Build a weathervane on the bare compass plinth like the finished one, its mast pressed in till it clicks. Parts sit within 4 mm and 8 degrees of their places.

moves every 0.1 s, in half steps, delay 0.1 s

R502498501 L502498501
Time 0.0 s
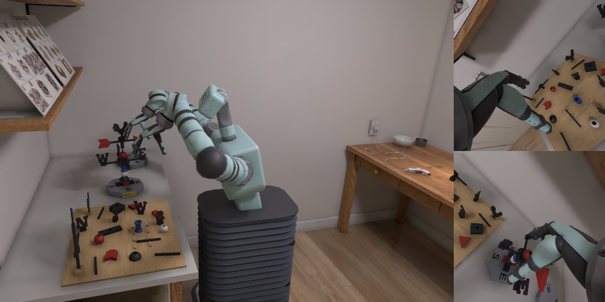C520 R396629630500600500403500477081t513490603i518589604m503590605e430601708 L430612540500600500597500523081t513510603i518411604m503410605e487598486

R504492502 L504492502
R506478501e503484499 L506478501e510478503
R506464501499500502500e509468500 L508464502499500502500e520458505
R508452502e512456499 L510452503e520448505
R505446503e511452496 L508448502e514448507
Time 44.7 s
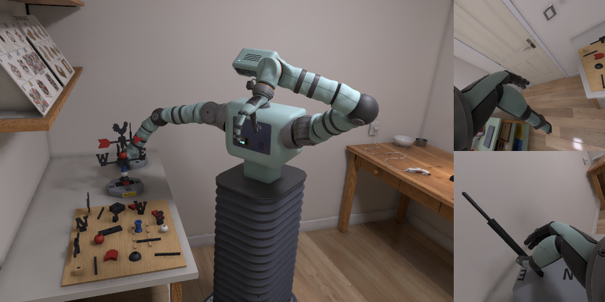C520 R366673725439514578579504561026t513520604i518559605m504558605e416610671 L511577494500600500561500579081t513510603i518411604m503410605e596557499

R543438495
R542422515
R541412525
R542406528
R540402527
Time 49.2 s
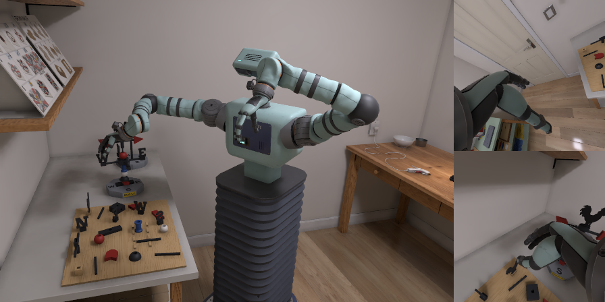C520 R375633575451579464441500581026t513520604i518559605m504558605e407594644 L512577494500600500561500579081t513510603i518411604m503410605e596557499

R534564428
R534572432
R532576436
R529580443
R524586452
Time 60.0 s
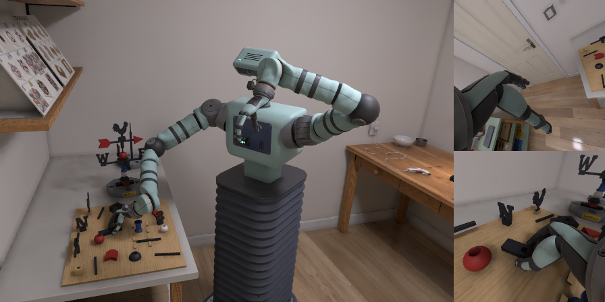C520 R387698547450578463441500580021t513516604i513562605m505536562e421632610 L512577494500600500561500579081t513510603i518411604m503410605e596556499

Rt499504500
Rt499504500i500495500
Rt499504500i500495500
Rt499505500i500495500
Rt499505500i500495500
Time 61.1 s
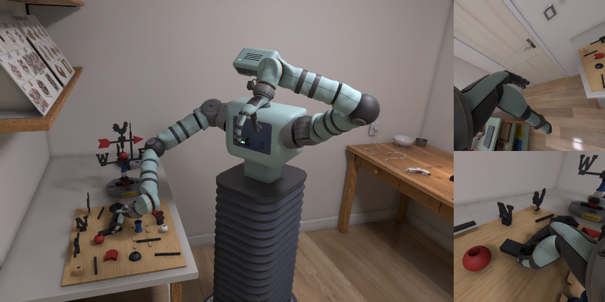C520 R387698547450578463441500580012t514521604i514554605m505537560e421632610 L512577494500600500561500579081t513510603i518411604m503410605e596556499

R499458502
R498432504m500500497
R496412507
R492400512t501509498i501491498m500500497
R488394519t501511498i501490497
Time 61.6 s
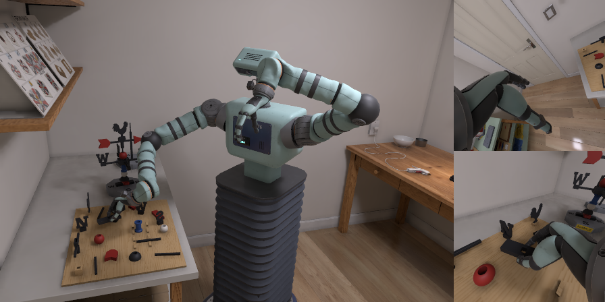C520 R386679549450578463440500580013t513521604i513555605m505537555e415623615 L512577494500600500561500579081t513510603i518411604m503410605e596556500

R483392525t501513497i502488496m500500498
R477396531t501515497i502486496m500501498
R472398537t501516496i502485495
R469402543500502500500t501517495i502484495
R468408551502504501500
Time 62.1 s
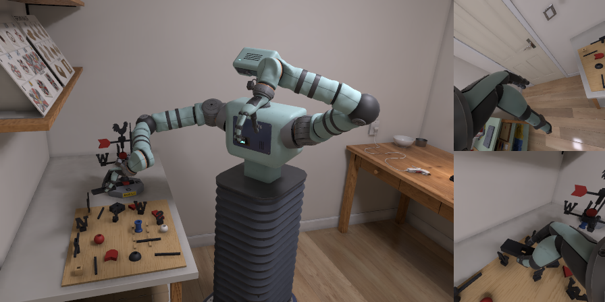C520 R380654556450578463440500580012t513522604i513555605m505538553e409611624 L512577494500600500561500579081t513510603i518411604m503410605e596556500

R467412557504504502500
R464416562503506504500
R463422569503508504500
R463428573505508503500t501513496i502485495
R466432577505510503500t501507498i502491497
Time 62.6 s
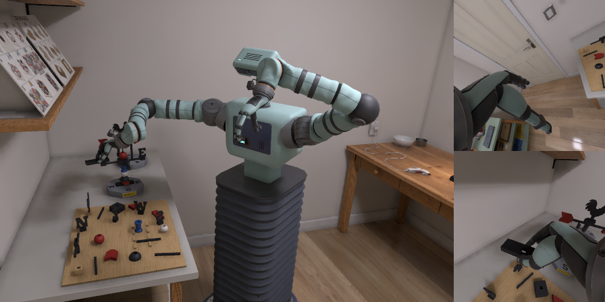C520 R370632573447578467445497583012t513522604i512555605m505538553e407596639 L512577494500600500561500579081t513510603i518411604m503410605e596556499

R467438582504512504500t500506499i501492498
R470444586504514502500i501493498
R476448591504516502500
R481452596504518502500
R486458598504522502500t501509498
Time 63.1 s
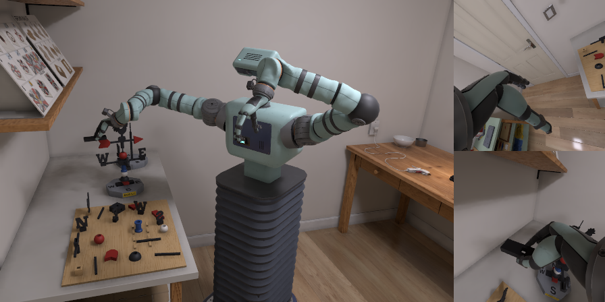C520 R362616597442578477455493589013t513520604i513555605m505538553e411584657 L512577494500600500561500579081t513510603i518411604m503410605e596556499

R490462600504524502500t501511498i502491498
R495468603504524502500t501513497i502489497
R500472603502526501500t501514496i502487496
R503474605502530501500t501515496i502485495
R506474604503532499500t501516495i502483494
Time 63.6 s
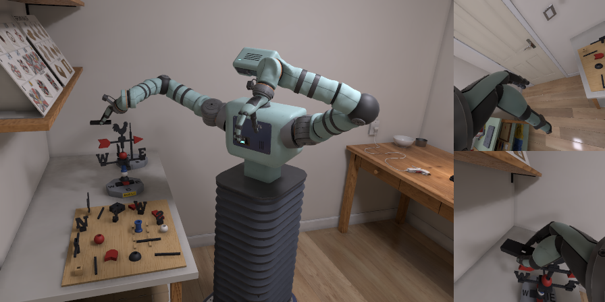C520 R360608626438578493477491597012t513522604i513555605m505538553e421574672 L512577494500600500561500579081t513510603i518411604m503410605e596556499

R508476603501532498500
R510478604498534499500
R513478603497536501500
R513478603500536500500
R510476599500536500500
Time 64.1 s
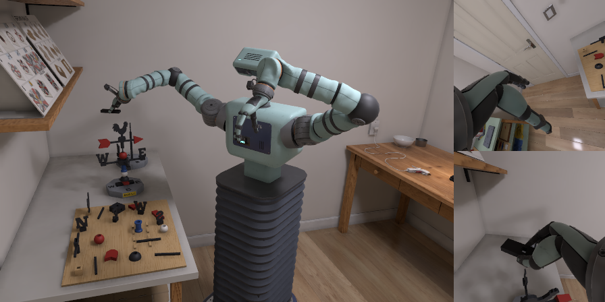C520 R362602655439578512509492599012t513522604i513555605m505538553e432565682 L512577494500600500561500579081t513510603i518411604m503410605e596556499

R509476597497538501500
R509478597497538501500e523492512
R509480597497536501500e521494513
R509488592496534503500e516494508
R509494589496534503500e511494505
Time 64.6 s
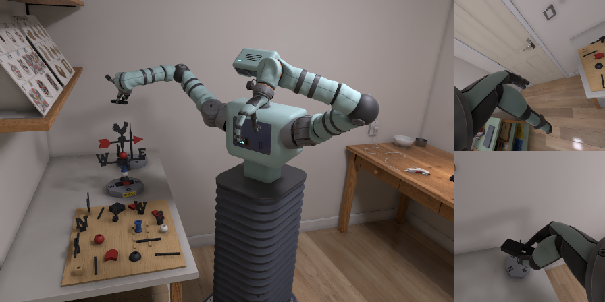C520 R365597682446578530542495591012t513522604i513555605m505538553e440561686 L511577494500600500561500579081t513510603i518411604m503410605e596557499

R508504569499526502500
R508508547499518502500
R504506522t501513497i502486496
R504500506t501508499i502491498
Rt500506499i501493498
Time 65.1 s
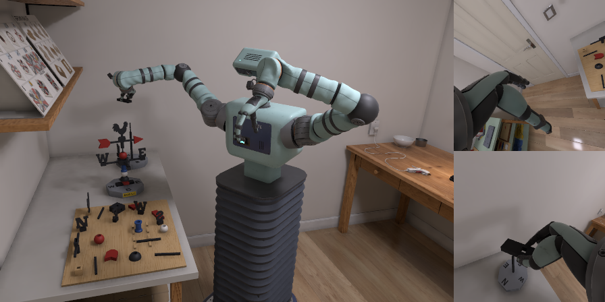C520 R366599696451578538557497582012t513522604i513555605m505538553e442561687 L511577494500600500561500579081t513510603i518411604m503410605e596557499

hold
hold
hold
hold
R505496498
hold
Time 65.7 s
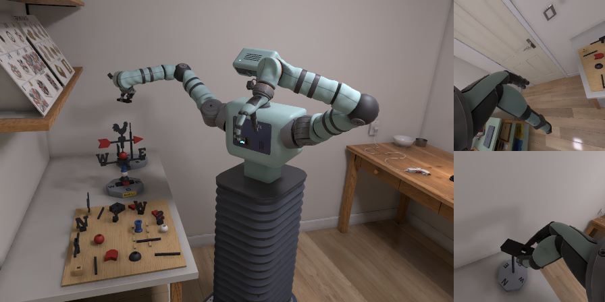C520 R366599696451578538557497582013t513521605i513555605m505538553e442561687 L511577494500600500561500579081t513510603i518411604m503410605e596557499

hold
hold
B497497500
B489487500
B478476500
B472469500
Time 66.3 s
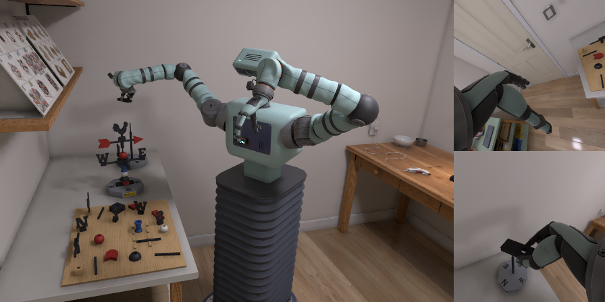C520 R366598698450578538557496582013t513521605i513555605m505538553e441560695 L511578496500600501561499579081t513510603i518411604m503410605e595557507

R496508525 B471468500
B476473500
B487485500
hold
hold
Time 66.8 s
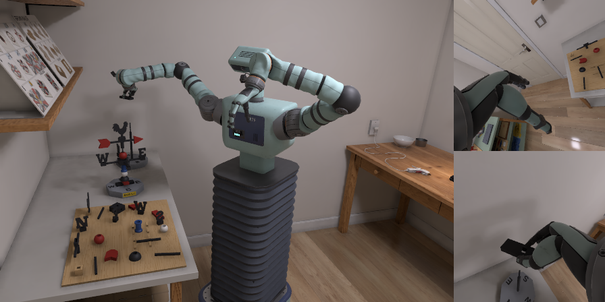C520 R362601722451579536557498582013t513521605i513555605m505538553e438560709 L507575521500600499561501579081t513510603i518411604m503410605e593557521

hold
hold
R496504521498502499500
hold
hold
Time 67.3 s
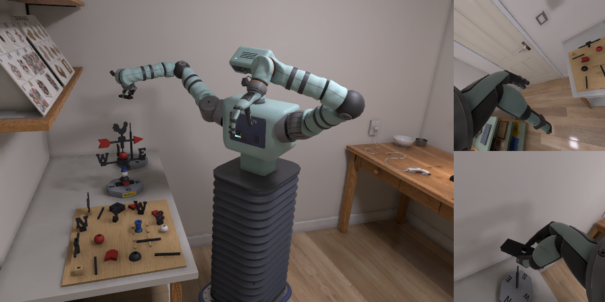C520 R362599717451578538558497582013t513521605i513555605m505538553e438560709 L508577516500600500561500579081t513510603i518411604m503410605e592557521

hold
hold
R504496496
R504510515499508502500
R503528533497516501500 L501496507
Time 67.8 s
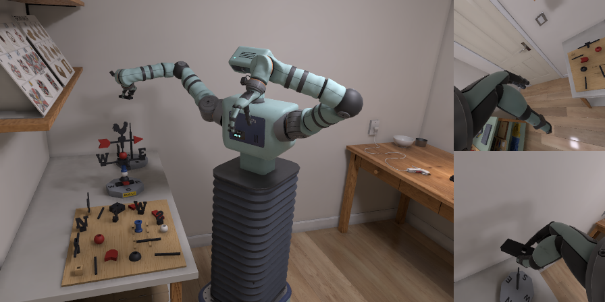C520 R362599717451578538558496582013t513521605i513555605m505538553e438561709 L508577515500600500561500579081t513510603i518411604m503410605e592557521

R502556541497522501500
R503580539496528503500
R503590526496526503500t500508498i501492498
R503590513499520502500t501510498i502490498 L504498497
R504576506499512502500t501512497i502489497
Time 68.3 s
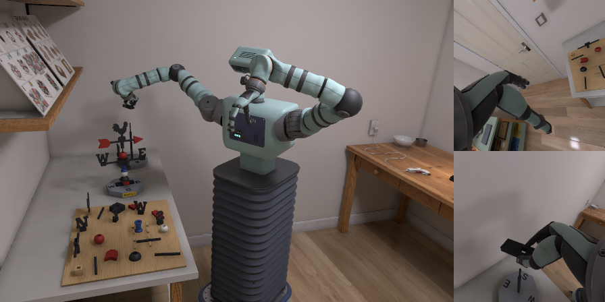C520 R362617726459579546574499568013t513521605i513555605m505538553e432565706 L507577516500600500561500579081t513510603i518411604m503410605e592557521

R505558503t501514496i502487496
R505544503t501515495i502485495
R505534503t501517495i502484495
R504518500t501511497i502489497
R503502499t500506499i501493499
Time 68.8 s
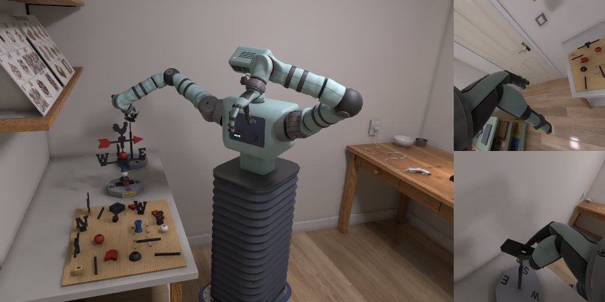C520 R363635728461579548577500564012t513522604i513555605m505538553e426569703 L508577516500600500561500579081t513510603i518411604m503410605e592557521

Ri501493498
hold
R502496501
R502504505503500499500
R503516508504502500500
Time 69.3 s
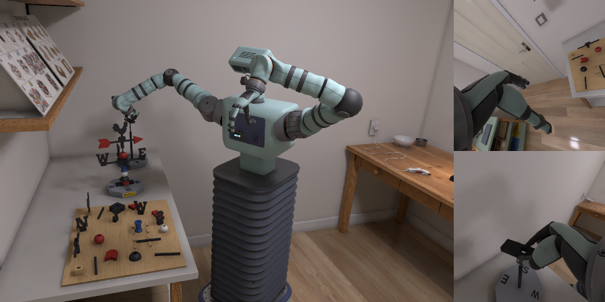C520 R362635727461579547577500564013t513521604i513555605m505538553e426570703 L507577516500600500561500579081t513510603i518411604m503410605e592557521

R502532505
R502544501502500501500
R503548499
R504542500
R504528500
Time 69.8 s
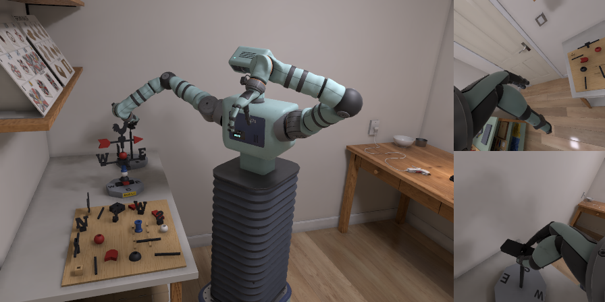C520 R362646728461577550577498563013t513520604i513555605m505538553e421575701 L507577516500600500561500579081t513510603i518411604m503410605e592557521

R504514500
R502504501
R502500501
R503500499
hold
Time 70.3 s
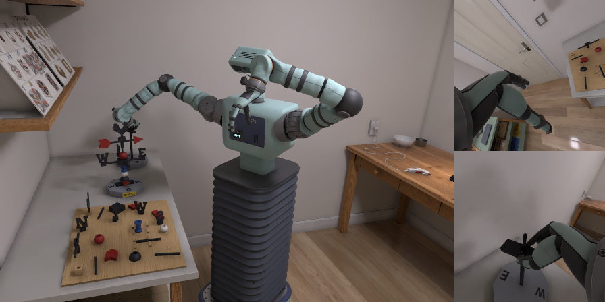C520 R362650728461577550578499563013t513520604i513555605m505538553e420576700 L508577516500600500561500579081t513510603i518411604m503410605e592557521

R504498500
hold
R504498502
hold
R502498501
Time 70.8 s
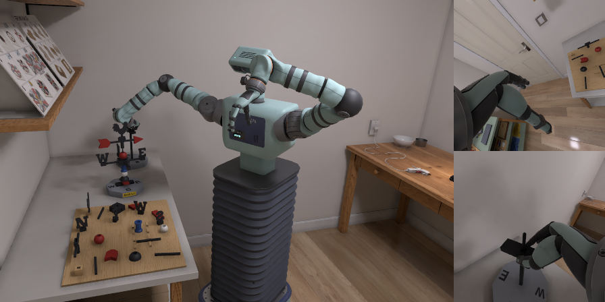C520 R363651728461577550577499563013t513520604i513555605m505538553e420576700 L508577516500600500561500579081t513510603i518411604m503410605e592557521

R500498500
hold
R503500499
Rt501510498i501492498
Rt501512497i501490497
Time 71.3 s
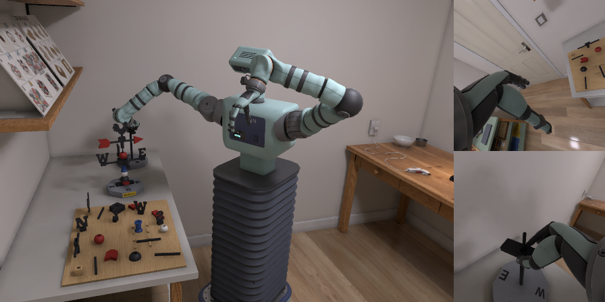C520 R362651728461577550578499563013t513521604i513555605m505538553e420577700 L508577516500600500561500579081t513510603i518411604m503410605e592557521

Rt501508498i501493498
hold
R504498500
R504512502
R502530501
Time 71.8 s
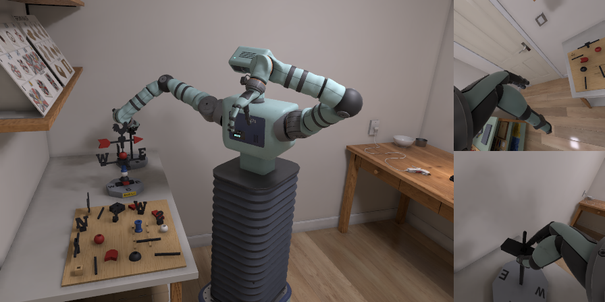C520 R362652728461577550577499563013t514521604i512555605m505538553e420577700 L508577516500600500561500579081t513510603i518411604m503410605e592557521

R502542501
R504548502497498501500
R504550500
R504550500
R504550500
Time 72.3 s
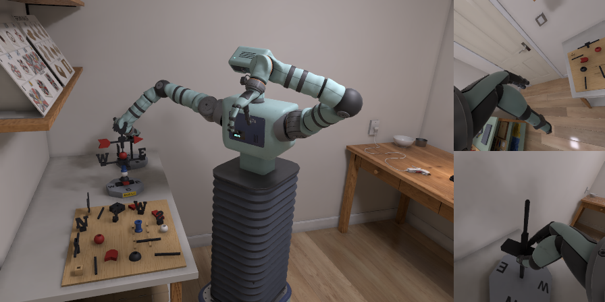C520 R362665729460578549577499564013t514521604i512555605m505538553e416583697 L507577516500600500561500579081t513510603i518411604m503410605e592557521

R503548499i501492498
R503550499t500510498i502490498
R504550500497498501500t500512497i502488497e485536481
R504550502t500510498i502490498
R503546499t501512497i502489497
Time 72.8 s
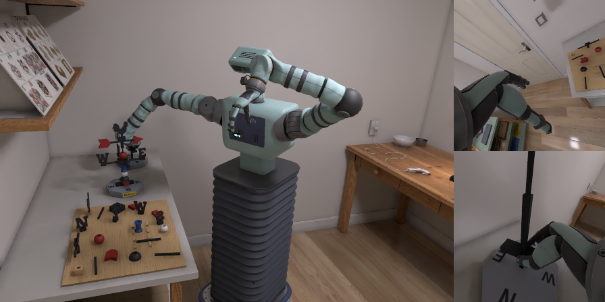C520 R362680729460578548577500564012t513521604i513555605m505538553e412593693 L507577516500600500561500579081t513510603i518411604m503410605e592557521

R504544500t501510498i501490497
R503538499499498502500t501508499i501492498
R502526501t500507499i500493498
R504516500t501507498
R504506500
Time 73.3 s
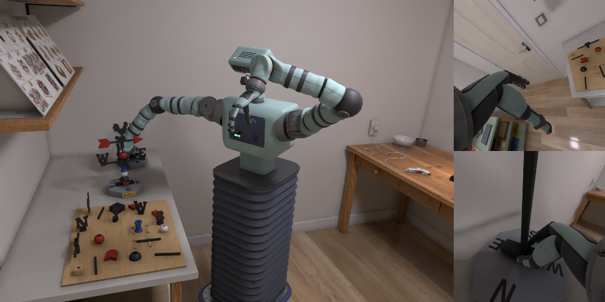C520 R363692729459578547576501565013t513521605i513555605m505538553e411604690 L507577516500600500561500579081t513510603i518411604m503410605e592557521

hold
Rt500510498i501492498
Rt501512497i502490497
Rt500510498i501492498
Rt500503499i500497499
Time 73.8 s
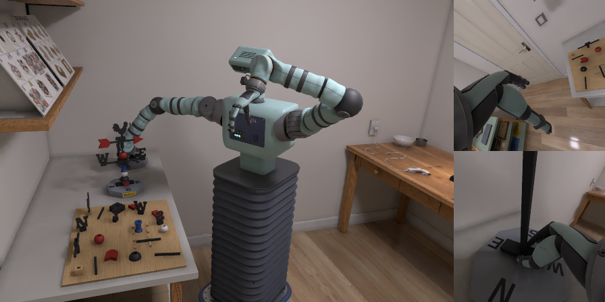C520 R363692729459578547576501565013t514521604i513555605m505538553e411604690 L508577516500600500561500579081t513510603i518411604m503410605e592557521

Rt500499500i500501500
Rt500498500i500502500
Rt500498500i500503500
Rt500498500
Rt500495500i499508500m500500502
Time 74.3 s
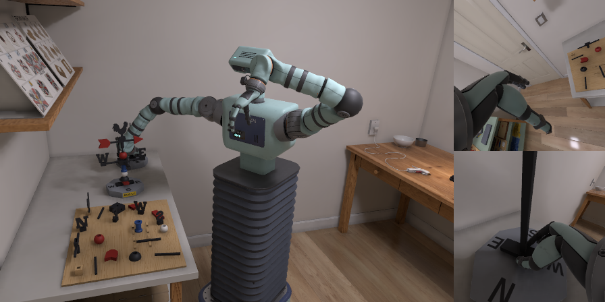C520 R363692728459578547576501565016t514518604i513556605m505538553e411604690 L508577516500600500561500579081t513510603i518411604m503410605e592557521

Rt499493500i499512500m500499505
R502496501t499495500i499514500m500498506
Ri500512500m500499506
Ri500508500m500500505
hold
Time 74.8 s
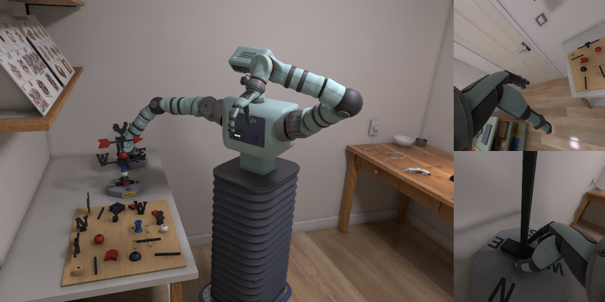C520 R363692728459578547576501565029t513512604i513571605m505536560e411604690 L507577516500600500561500579081t513510603i518411604m503410605e592557521

R503494499i500501500
R512484490t500504500i500495500
R522472478t501511499i501487500m500500499
R535464466t501517497i501481498m500500497
R542456461t500498500i500499500m500500501
